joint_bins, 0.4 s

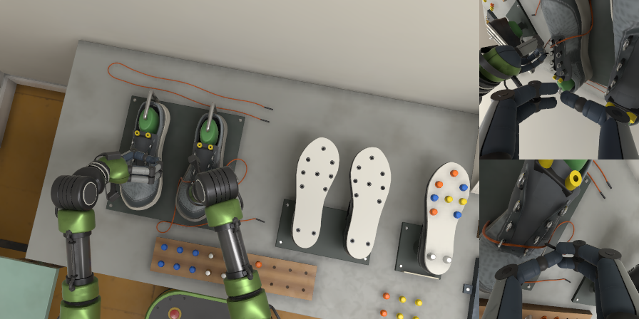R joints -26 26 72 20 -93 77, 607 26 90, 34 -19 -92, 55 -75 36, 0, tips 0 -4 129, 12 5 131, -12 3 131. L joints 11 8 98 18 -73 -107, 612 176 166, 35 -78 -52, 47 63 -62, 3, tips 0 10 129, 12 -9 131, -12 -10 130. Torso joints 674. Base. Camera 489 -66 1452, 13 4 -99, 19 -98 -1

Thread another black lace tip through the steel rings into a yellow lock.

124 132 121 128 130 132 0 128 128 128 128 128 128 128 128 128 128 128 129 128 128 128 5 128 128 128 128 128 128 128 128 128 128 128 128 128
